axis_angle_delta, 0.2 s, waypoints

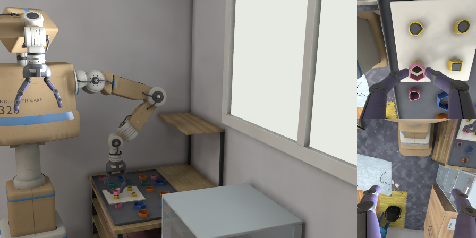R 283 25 513, 0 0 -100, 0 100 0, 126, tips 0 -74 146, 0 74 147. L 52 369 51, 0 -1 -100, 8 100 -1, 25, tips 0 22 146, 0 -19 146. Base. Camera 1780 -155 781, -88 43 -21, 43 90 1

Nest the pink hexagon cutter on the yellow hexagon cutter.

right position: 0.0 0.0 0.0; rotation: 0.76 -0.64 -0.04 0.1
left position: 0.0 -0.1 -0.5; rotation: -0.70 -0.19 0.69 0.1; gripper: 1.0; thumb: 0.0 -0.9 -0.3; index: 0.0 1.3 -0.5
base: 0.0 0.0 0.0
